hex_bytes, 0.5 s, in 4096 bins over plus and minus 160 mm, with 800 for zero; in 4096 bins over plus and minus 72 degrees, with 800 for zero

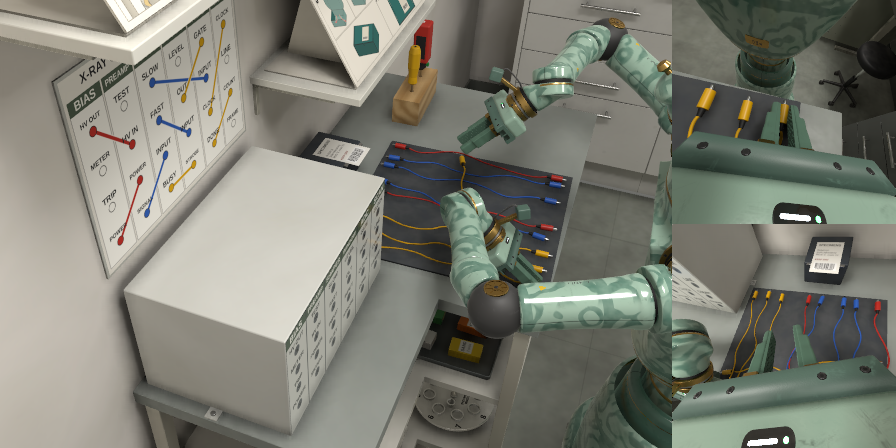R 272 864 1284, -76 65 -4, -5 0 100, 26. L 393 1028 1040, 72 64 -27, -35 -1 -94, 12. Base. Camera 1891, 0 65 76, 100 0 0

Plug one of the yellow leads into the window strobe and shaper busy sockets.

8AE6FAA16800800800C2D8B17FF71D7306768DDFF5800800800
